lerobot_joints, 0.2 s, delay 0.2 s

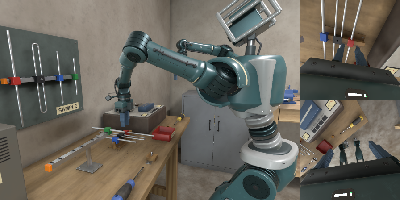R joints 121 24 -97 85 -62 98 -118, 458 -85 305, 0 0 -100, 0 -100 0, 110. L joints -50 132 28 95 117 -61 51, 474 356 91, 0 1 -100, 44 -90 -1, 33. Torso joints 378. Base. Camera -249 823 366, 74 -65 -18, -67 -75 -2
{"right_j1.pos": 121.1, "right_j2.pos": 23.9, "right_j3.pos": -97.0, "right_j4.pos": 85.1, "right_j5.pos": -62.2, "right_j6.pos": 98.2, "right_j7.pos": -118.4, "right_grip.pos": 100, "left_j1.pos": -50.0, "left_j2.pos": 132.2, "left_j3.pos": 27.9, "left_j4.pos": 94.6, "left_j5.pos": 116.5, "left_j6.pos": -61.1, "left_j7.pos": 51.4, "left_grip.pos": 30, "t1.pos": 377.8, "forward.pos": 0.0, "left.pos": 0.0, "turn_left.pos": 0.0}

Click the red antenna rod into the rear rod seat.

{"right_j1.pos": 121.0, "right_j2.pos": 23.9, "right_j3.pos": -97.0, "right_j4.pos": 85.1, "right_j5.pos": -62.2, "right_j6.pos": 98.2, "right_j7.pos": -118.4, "right_grip.pos": 100, "left_j1.pos": -50.7, "left_j2.pos": 132.3, "left_j3.pos": 28.0, "left_j4.pos": 94.6, "left_j5.pos": 116.3, "left_j6.pos": -60.3, "left_j7.pos": 51.6, "left_grip.pos": 30, "t1.pos": 377.8, "forward.pos": -0.1, "left.pos": 0.0, "turn_left.pos": 0.0}
